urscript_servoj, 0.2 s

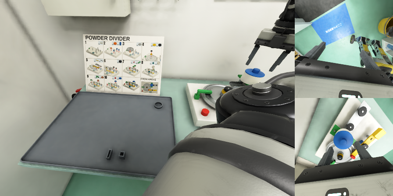R joints 64 129 -67 74 -75 97 -139, 60 -699 205, 0 1 -100, -100 3 0, 69. L joints 72 117 -53 127 -71 102 -165, 216 440 198, 0 0 -100, 0 -100 0, 110. Torso joints 439. Base. Head -47 42. Camera 97 -62 419, 51 -55 -67, -73 -68 0
servoj([1.1187, 2.2562, -1.1718, 1.2876, -1.3091, 1.6892, -2.4328]) # right
rq_move(96) # right
servoj([1.2638, 2.0369, -0.9204, 2.2232, -1.2312, 1.7775, -2.8749]) # left
rq_move(0) # left
set_torso([0.439])
set_base([0.000, 0.000, 0.0000])
set_head([-0.8227, 0.7320])

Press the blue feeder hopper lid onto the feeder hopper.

servoj([1.1079, 2.3320, -1.1160, 1.4106, -1.2727, 1.7347, -2.3613]) # right
rq_move(92) # right
servoj([1.2640, 2.0380, -0.9221, 2.2233, -1.2315, 1.7763, -2.8761]) # left
